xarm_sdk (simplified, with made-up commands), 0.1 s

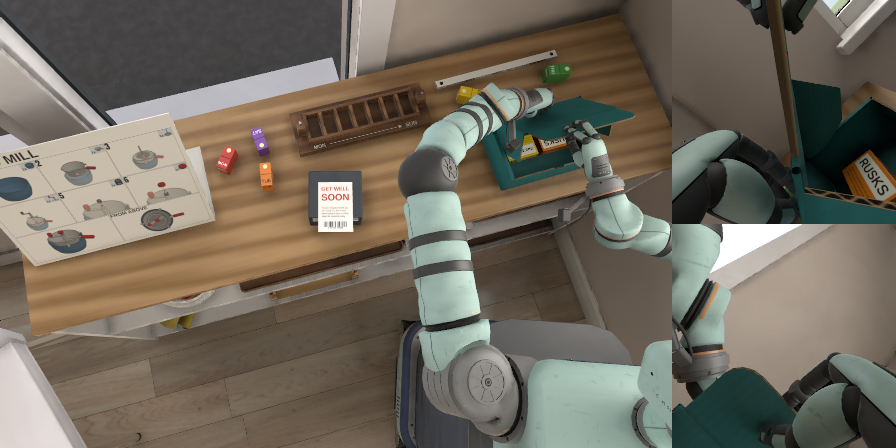R 540 -2 238, 81 28 -51, 48 17 86, 1, tips 13 29 105, 18 43 106, 4 44 105. L 629 23 138, 18 -29 -94, -49 80 -34, 3, tips 12 -31 105, 18 -47 105, 3 -47 105. Base. Camera 87 424 1172, 24 2 -97, 7 -100 0
right.set_servo_cartesian([539.7, -2.3, 237.7, 120.8, 0.1, 109.3])
right.set_gripper_position(12)
right.move_thumb(12.8, 29.4, 104.5)
right.move_index(17.7, 42.8, 105.7)
right.move_middle(3.9, 43.6, 104.5)
left.set_servo_cartesian([628.9, 22.6, 137.7, -160.1, -0.1, -148.5])
left.set_gripper_position(37)
left.move_thumb(12.2, -31.0, 104.6)
left.move_index(18.0, -47.2, 105.5)
left.move_middle(3.3, -47.1, 105.1)
base.move(0.0, 0.0, 0.0)

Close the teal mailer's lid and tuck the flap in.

right.set_servo_cartesian([540.4, -2.2, 237.0, 116.7, 0.1, 109.3])
right.set_gripper_position(0)
right.move_thumb(14.8, 49.5, 96.6)
right.move_index(16.8, 31.4, 99.8)
right.move_middle(3.9, 40.5, 102.4)
left.set_servo_cartesian([645.0, 28.6, 115.9, -160.1, -0.1, -148.6])
left.set_gripper_position(71)
left.move_thumb(13.7, -27.6, 105.5)
left.move_index(17.5, -47.6, 105.4)
left.move_middle(3.4, -47.3, 105.2)
base.move(0.0, -0.1, 0.0)
